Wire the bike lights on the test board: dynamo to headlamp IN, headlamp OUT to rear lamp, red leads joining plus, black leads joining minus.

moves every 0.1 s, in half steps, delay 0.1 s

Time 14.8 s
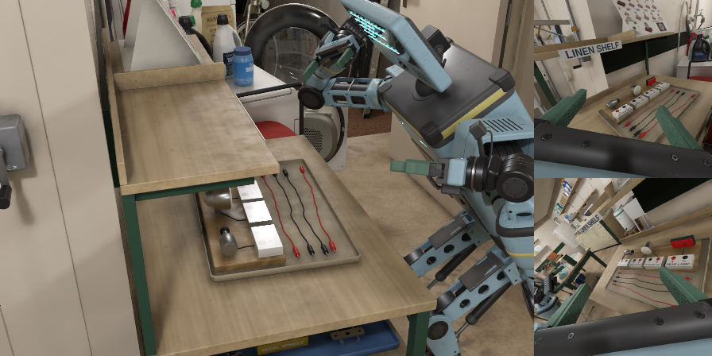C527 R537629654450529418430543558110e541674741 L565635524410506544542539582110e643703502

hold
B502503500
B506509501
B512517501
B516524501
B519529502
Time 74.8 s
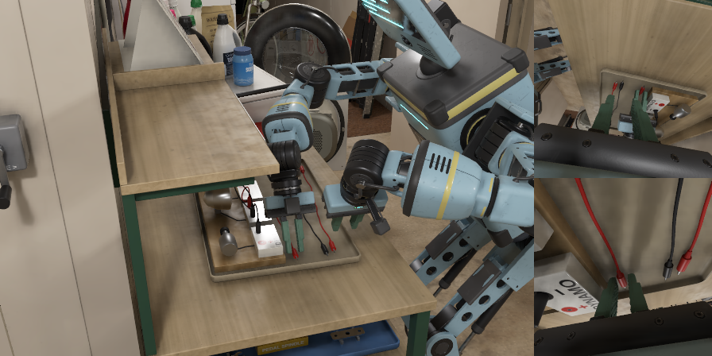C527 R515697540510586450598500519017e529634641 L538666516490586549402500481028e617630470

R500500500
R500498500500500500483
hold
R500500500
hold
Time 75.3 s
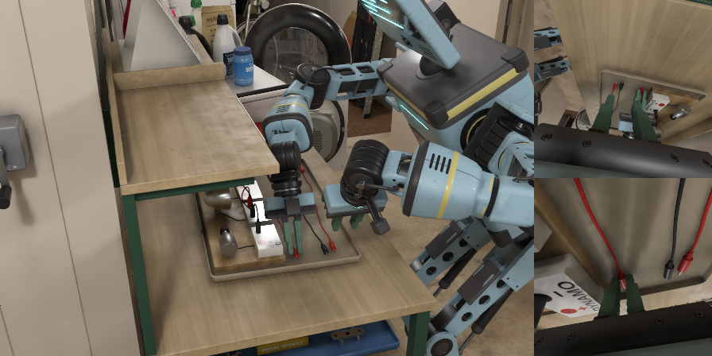C527 R515698540510586450598500519010e529635641 L538666516490586549402500481028e617630470

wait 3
Re495522505
R502500498e493542507
Re495544509
R500500498500498502500e498542504
Re499544504
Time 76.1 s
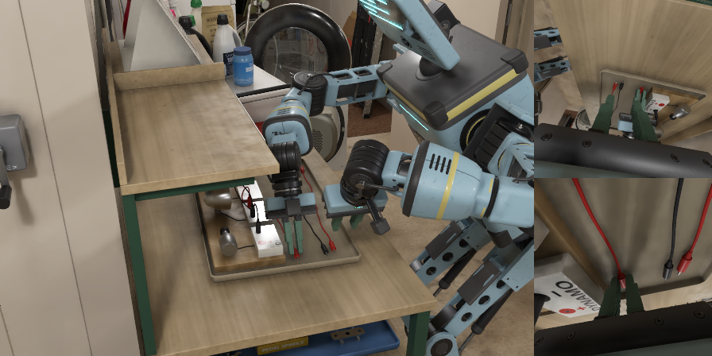C527 R515698540510586451598500519010e528641642 L538666516490586549402500481028e617630470

Re502544502
R500498500e504542502
R500488500e502518500
R498476504501498504500e498492500
R495462507507490511500
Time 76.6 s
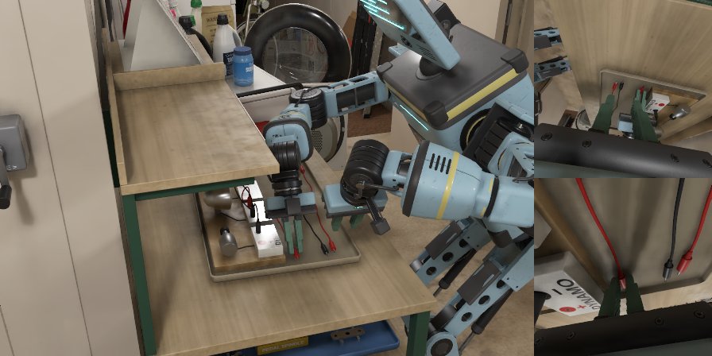C527 R515697540510586451598500520010e528651643 L538666516490586549402500481028e617630470

R493458511510484517500
R490468515511480522500
R490482517513478524500
R490488515515478526500
R490488513515478526500
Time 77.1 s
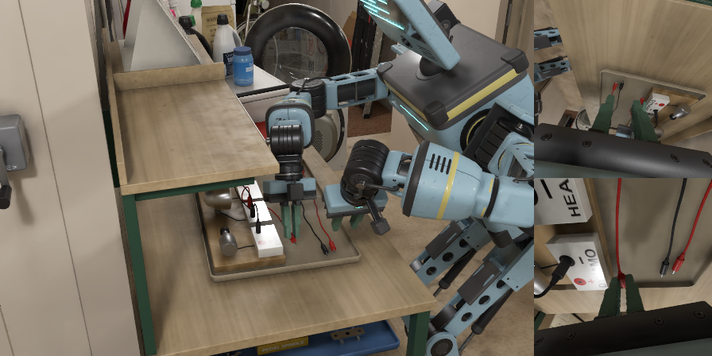C527 R513689544502591459593514534010e528643642 L538666516490586549402500481028e617630470

R490488513513476526500
R491488511513476526500
R493490511515478524500
R493490509515478524500
R493490507513478526500
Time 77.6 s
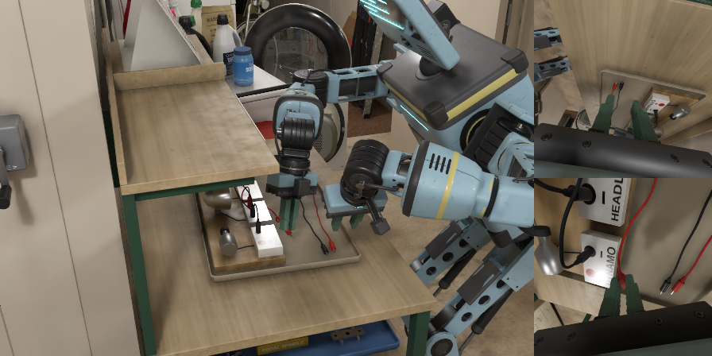C527 R510686547486594470578529556010e529637640 L538666516490586549402500481028e617630470

R493490507513478526500e505474495
R493490507513476526500e504474497
R495490505513476526500e504476497
R496492503513478524500e507476493
R496494503515478524500e507482491
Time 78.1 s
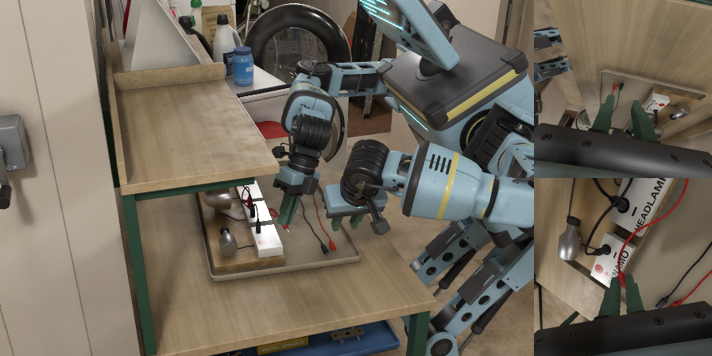C527 R509683548469592476555538574010e530630639 L538666516490586549402500481028e617630470

R496492501515478526500
R498494502513478526500
R500492500513476526500e502494500
R500492500513476526500e500502498
R500496498513478524500e498514498
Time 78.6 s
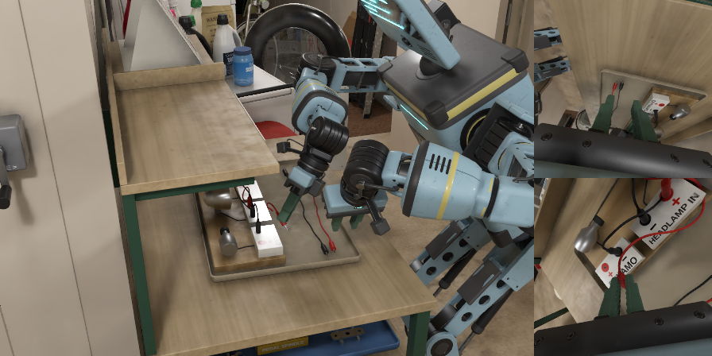C527 R508681549452585479528538588010e532626638 L538666516490586549402500481028e617630470

R498496498513478526500e498512500
R501496496513478526500
R501496496515478526500e500506498
R503496494515476526500e498512498
R503498494513476524500
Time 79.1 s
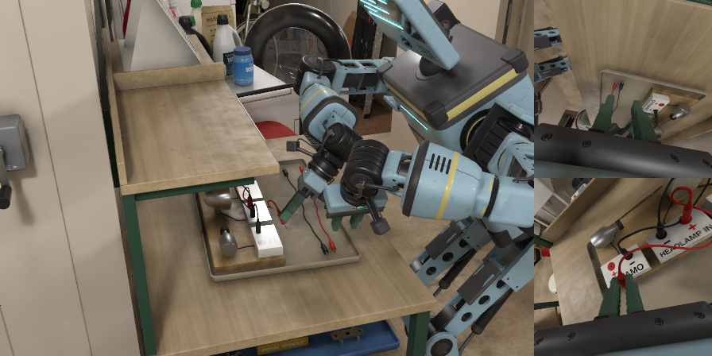C527 R508680548437574477500530595010e532628637 L538666516490586549402500481028e617630470

R503498494513478526500e498506498
R503498492513478526500e498516498 Le500500500
R503502492515478524500e498510498
R503500492513476524500e498508500 Le498504500
R505500493513478524500e498516500
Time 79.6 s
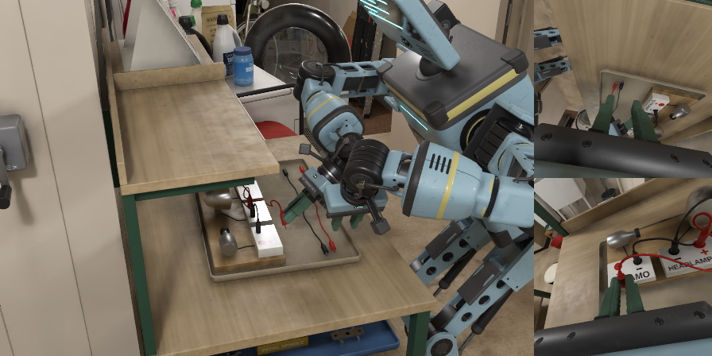C527 R509680547426561471474514596010e532631636 L538666516490586549402500481028e617631470

R503498492511482522500e500508498
R503504494508486515500
R502502496505490509500
R500498498501496504500
hold
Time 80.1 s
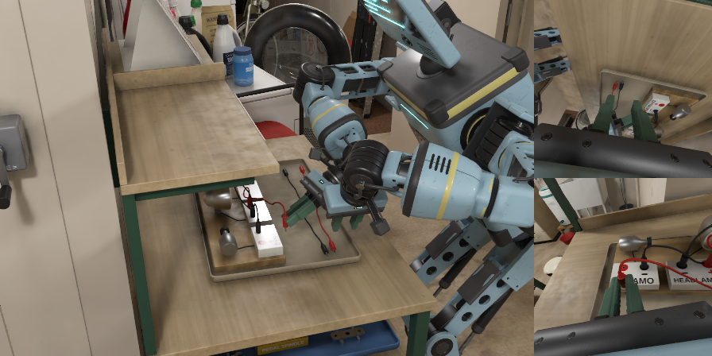C527 R510680545422550464459501591010e531632637 L538666516490586549402500481028e617630470

hold
hold
R490500497
R479500491
R462502483
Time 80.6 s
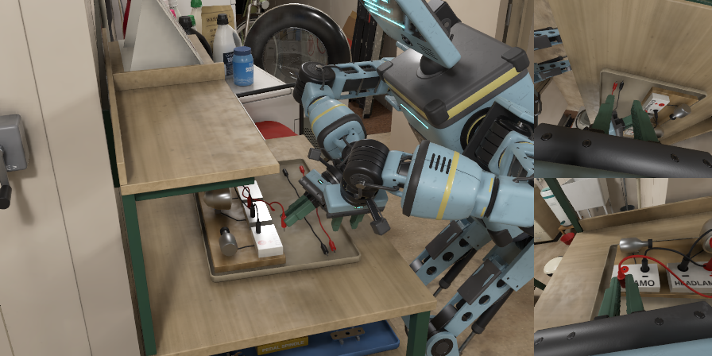C527 R509680544421550464458500591010e531632636 L538666516490586549402500481028e617630470

R450504477
R450506479e501522494
R460508483e499538496
R477512491
R490514497
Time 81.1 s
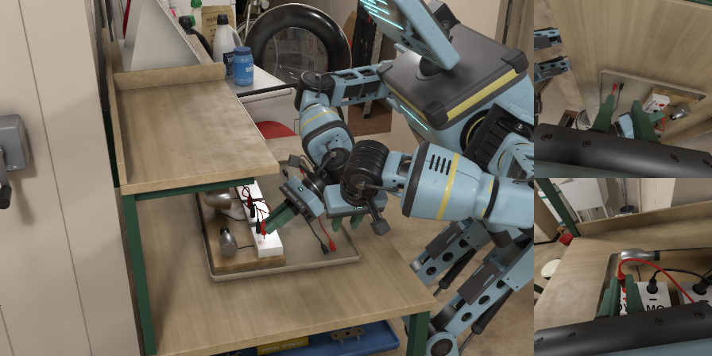C527 R497681539421550464459500591010e532638635 L538666516490586549402500481028e617631470

R498514500
R500514500
R500510500
R500512500
R500510498
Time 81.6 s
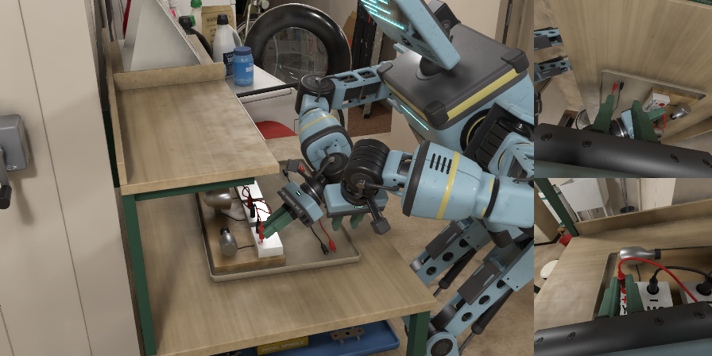C527 R497684539421549464459500591010e532640634 L538666516490586549402500481028e617631470

hold
hold
R500504498
R500508498
R500514498500498498500
R500518498
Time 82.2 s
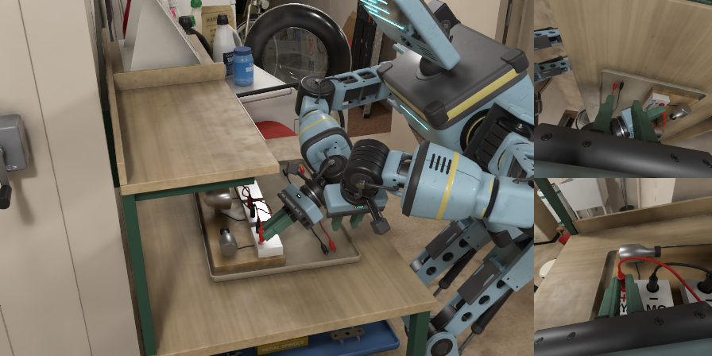C527 R497685539421550464459500591010e532641634 L538666516490586549402500481028e617631470

R500522498501500496500
R500526498
R500526498
R500526498503498494500
hold
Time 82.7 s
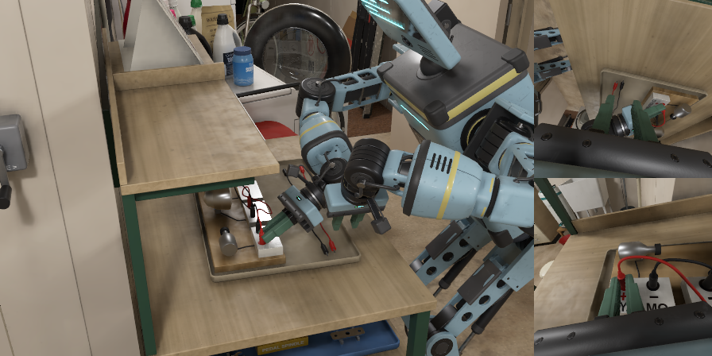C527 R497687539420549464459500591010e532642634 L538665516490586549402500481028e617631470

hold
R500520498503500494500
R500512498
R500506498
R500500498500498498500
R500498498
